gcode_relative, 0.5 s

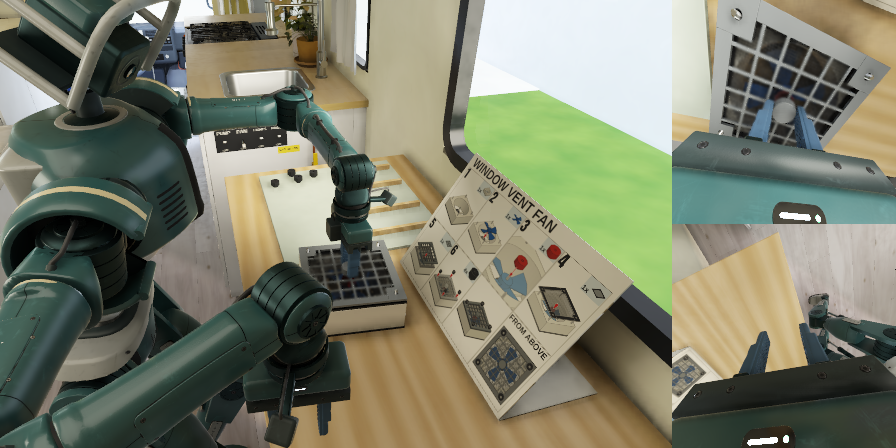R 294 -397 1028, 0 2 -100, -100 2 0, 43. L 430 -20 955, -1 0 -100, 13 -99 0, 30. Base. Camera 281 -722 1543, 14 81 -56, 99 -17 0

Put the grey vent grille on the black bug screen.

T2 G91 G1 X0.2 Y0.1 Z-4.0 A0.0 B0.0 C0.0 S19.2
